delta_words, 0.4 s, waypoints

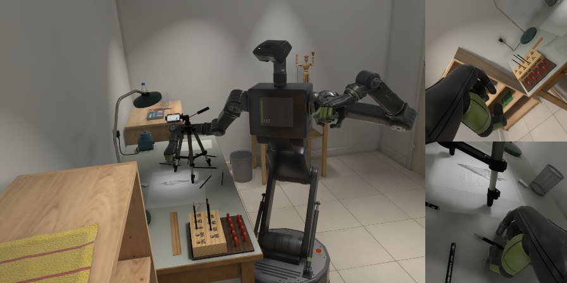R -295 829 1913, 13 98 -12, -39 -6 -92, 10, tips 18 29 107, 18 65 108, 6 43 74, -10 40 66, -22 39 59. L 385 419 1189, -26 93 -25, 97 26 -1, 10, tips 18 -29 106, 18 -64 108, 7 -44 74, -10 -40 66, -21 -39 60. Base. Camera 837, -3 34 94, 100 8 0

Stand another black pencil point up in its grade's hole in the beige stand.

R down 14 open 1i500500500m500500500r500500500l500500500 L right 0 open 1t500500500i500500500m500501500r500500500l500500500 B500500500
